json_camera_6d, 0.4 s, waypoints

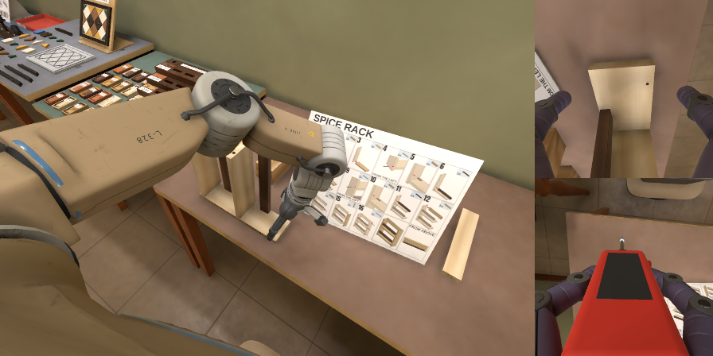R 381 175 277, 0 67 74, -86 -38 34, 34, tips 0 -27 145, 0 24 146. L 43 119 708, -20 54 82, -60 59 -54, 100, tips 0 58 146, 0 -58 146. Base. Camera 675, 0 -67 -74
{"right": {"position": [0.381, 0.175, 0.277], "rotation": [-0.509, 0.639, -0.577, -0.861, -0.376, 0.343], "gripper": 0.034, "thumb": [0.000, -0.027, 0.145], "index": [0.000, 0.024, 0.146]}, "left": {"position": [0.043, 0.119, 0.708], "rotation": [0.775, 0.596, -0.211, -0.601, 0.591, -0.539], "gripper": 0.100, "thumb": [0.000, 0.058, 0.146], "index": [0.000, -0.058, 0.146]}, "base": [0.000, 0.000, 0.000]}

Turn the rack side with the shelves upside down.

{"right": {"position": [0.381, 0.174, 0.276], "rotation": [-0.509, 0.639, -0.577, -0.861, -0.377, 0.343], "gripper": 0.020, "thumb": [0.000, 0.012, 0.126], "index": [0.000, -0.028, 0.108]}, "left": {"position": [0.035, 0.147, 0.753], "rotation": [0.791, 0.580, -0.192, -0.578, 0.609, -0.542], "gripper": 0.100, "thumb": [0.000, 0.059, 0.146], "index": [0.000, -0.058, 0.146]}, "base": [0.000, 0.000, 0.000]}
